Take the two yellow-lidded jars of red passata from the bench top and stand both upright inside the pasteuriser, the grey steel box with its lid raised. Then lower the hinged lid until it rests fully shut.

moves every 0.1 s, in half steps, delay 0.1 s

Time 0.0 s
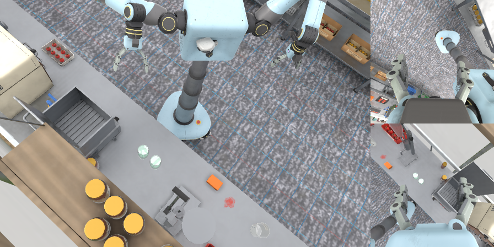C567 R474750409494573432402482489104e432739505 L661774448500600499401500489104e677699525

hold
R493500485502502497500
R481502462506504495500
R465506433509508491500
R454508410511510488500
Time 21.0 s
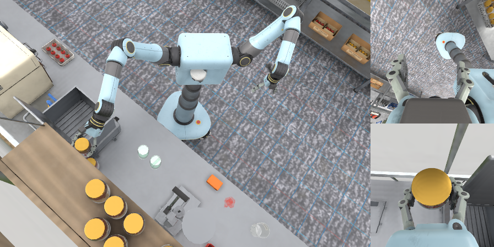C567 R422814340455560434417500556070e460778456 L661841448500600499401500489104e680768525

hold
hold
R495492525500510500500
R487490553500520500500
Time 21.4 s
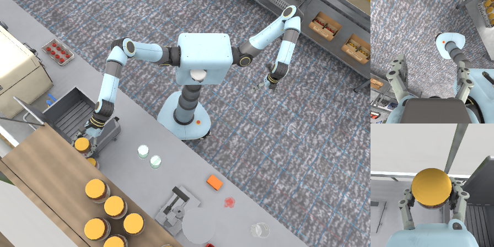C567 R422814341455560434418500557070e460778457 L661841448500600499401500489104e680768525

R479490580500528500500
R471494593502534499500
R462506592502540499500
R455518587501542502500
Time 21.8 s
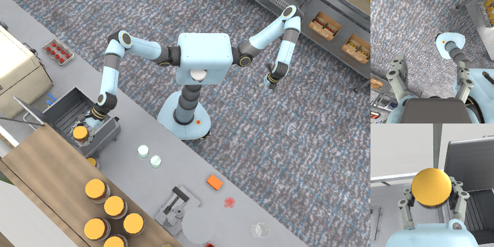C567 R417813356442560445431501572070e455777466 L661841449500600499401500489104e680768525

R447528581501542502500
R439532577500542500500
R434536574502542499500
R433540572502542499500
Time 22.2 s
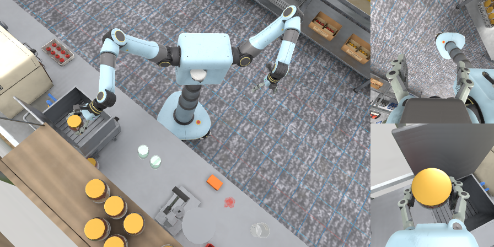C567 R406819372429560463454501589070e448783472 L661841448500600499401500489104e680768525

R433544572501540502500
R433546572501540502500
R433548572501542502500
R435548572502542499500
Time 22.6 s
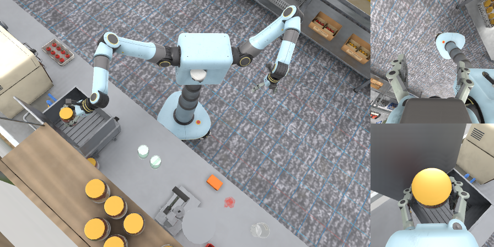C567 R390829388421560487484501599070e438796474 L661841449500600499401500489104e680768525

R440552571502542499500
R442552574501542502500
R447556573501542502500
R454558570501540502500
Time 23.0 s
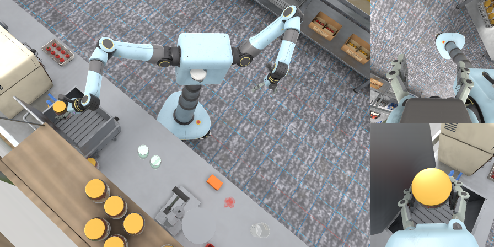C567 R379839400420560507509500600070e434805475 L661841448500600499401500489104e680768525

R467556557503532500500
R481548539503522500500
R492528522500512500500
hold
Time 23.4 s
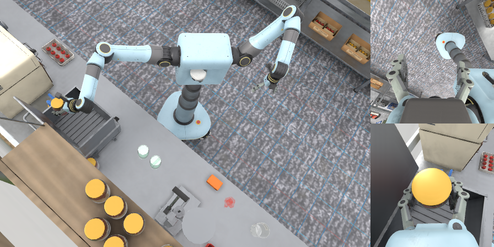C567 R373850410423560523528500596070e430816475 L661841448500600499401500489104e680768525

hold
hold
hold
hold
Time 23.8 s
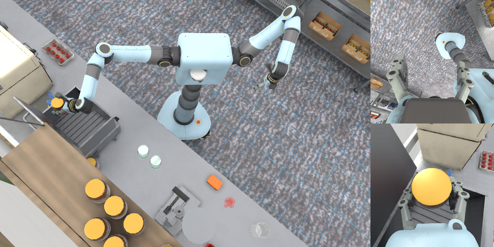C567 R373850410423560523529500596070e430817475 L661841448500600499401500489104e680768525

hold
hold
R503498500
hold
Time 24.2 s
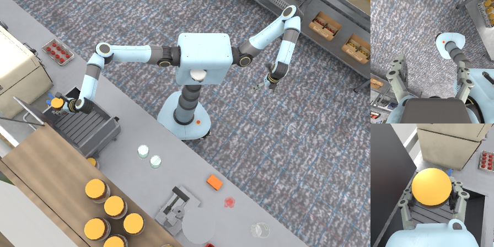C567 R373850410423560523529500596070e430817475 L661841448500600499401500489104e680768525

hold
hold
R502522499
R500552494
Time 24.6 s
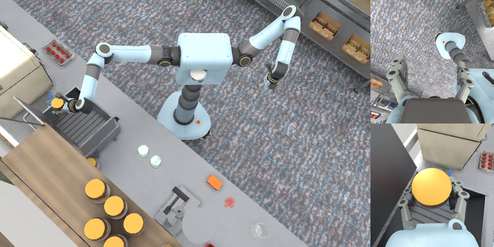C567 R373851410423560523529500596070e430817475 L661841449500600499401500489104e680768525

R499584493
R500596494
R502600499
R501594502
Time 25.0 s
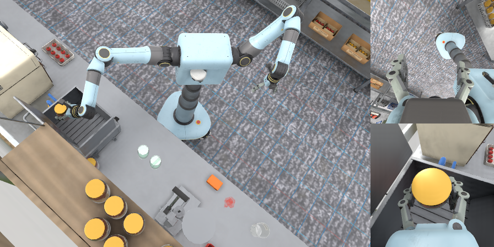C567 R372868408423560523529500596070e430821473 L661841448500600499401500489104e680768525

R501578502
R503564500
R503546500
R503530500
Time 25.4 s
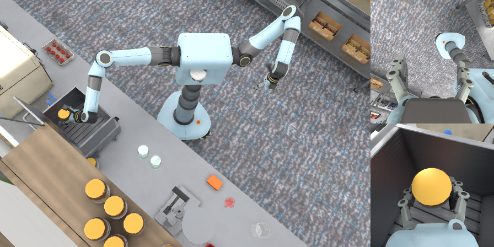C567 R372884408423560523529500596070e431822469 L661841448500600499401500489104e680768525

R501516502
R501508502500500500515
R500502500
hold
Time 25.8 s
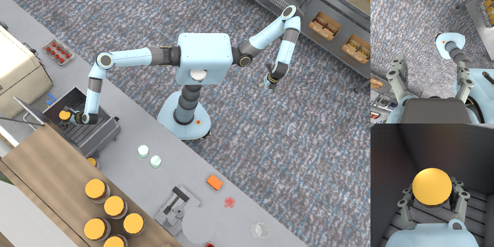C567 R373888408423560523529500596084e432821466 L661841449500600499401500489104e680768525

hold
hold
R501500502
hold
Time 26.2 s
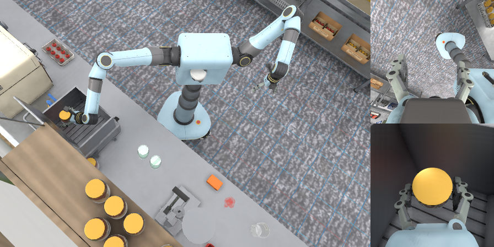C567 R372888408423560523529500596088e432821466 L661841449500600499401500489104e680768525

hold
hold
R500474500
R502444499
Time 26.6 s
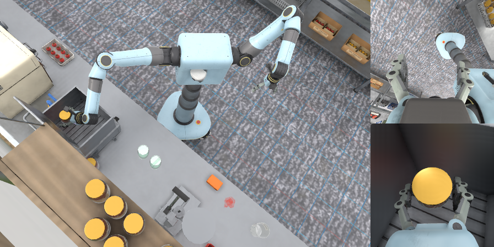C567 R373888408423560523529500596088e432821466 L661841449500600499401500489104e680768525

R502412499
R502400499499502498500
R508416494491506489500
R517442489483510480500
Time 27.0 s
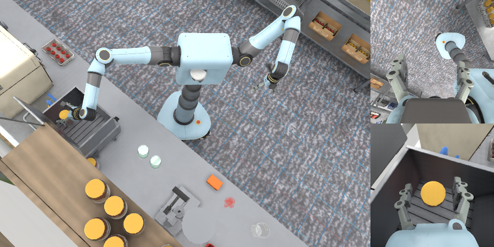C567 R373871408424561523529501596088e430822472 L661841449500600499401500489104e680768525

R527460483477510472500
R533464477474508472500
R538466471474504472500
R543468467473502473500
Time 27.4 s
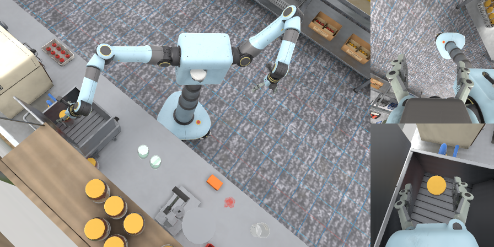C567 R379863404438577516536510593088e431815473 L661841449500600499401500489104e680768525

R547468463471500472500
R550468460471500472500
R551468458471498472500
R554468455471498472500
